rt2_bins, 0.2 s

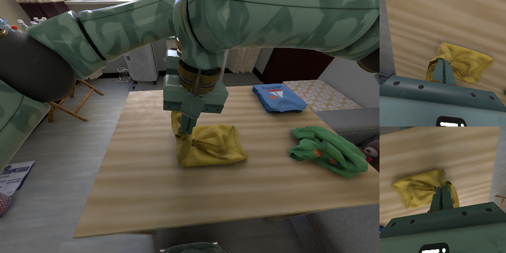R 427 -18 176, -1 16 -99, 0 99 16, 4. L 554 -20 176, 0 16 -99, 1 -99 -16, 4. Base. Head -6 49. Camera 229 -6 410, 66 -7 -75, -10 -100 0

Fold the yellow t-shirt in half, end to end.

0 128 111 120 138 127 128 241 128 110 120 138 127 128 243 128 128 128 128 128
